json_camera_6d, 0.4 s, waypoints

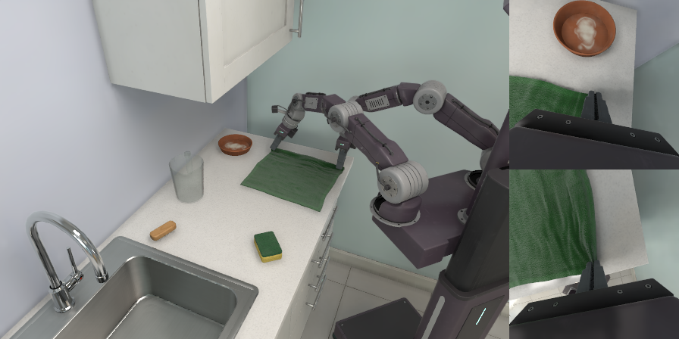R 343 -18 1541, -6 80 60, 47 -51 72, 4. L 84 -101 1652, -38 60 71, 47 -53 70, 3. Camera 896, 0 -82 -58
{"right": {"position": [0.343, -0.018, 1.541], "rotation": [-0.882, -0.325, 0.340, 0.467, -0.507, 0.725], "gripper": 0.004}, "left": {"position": [0.084, -0.101, 1.652], "rotation": [-0.796, -0.600, 0.085, 0.474, -0.530, 0.703], "gripper": 0.003}}

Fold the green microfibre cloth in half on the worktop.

{"right": {"position": [0.326, -0.054, 1.478], "rotation": [-0.880, -0.340, 0.331, 0.468, -0.506, 0.725], "gripper": 0.000}, "left": {"position": [0.066, -0.136, 1.586], "rotation": [-0.848, -0.506, 0.160, 0.485, -0.617, 0.619], "gripper": 0.000}}
